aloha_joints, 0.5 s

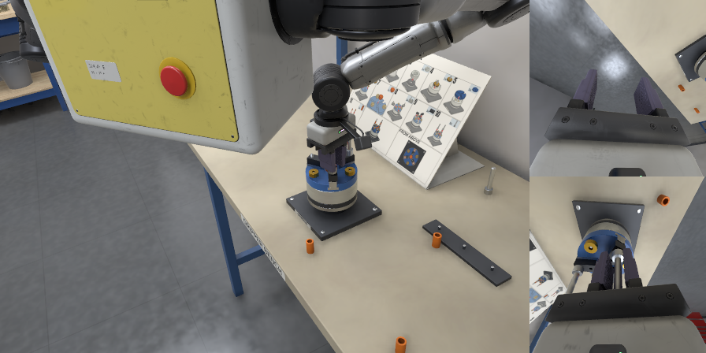R joints 79 23 -127 123 55 -63 -135, 304 -90 174, 0 0 -100, -92 40 0, 19. L joints 44 60 -74 128 58 -84 65, 348 261 229, 0 0 -100, -1 -100 0, 60. Torso joints 597. Base. Camera -427 -365 698, 70 43 -58, 45 -88 -11
[0.774, 1.055, -1.288, 2.239, 1.014, -1.474, 1.141, 0.63, 1.384, 0.410, -2.225, 2.153, 0.967, -1.101, -2.353, 0.21, 0.597, 0.000, 0.000, 0.000]

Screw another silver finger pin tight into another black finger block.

[0.774, 1.055, -1.287, 2.238, 1.014, -1.474, 1.141, 0.63, 1.405, 0.394, -2.245, 2.149, 0.978, -1.082, -2.451, 0.00, 0.597, 0.000, 0.000, 0.000]
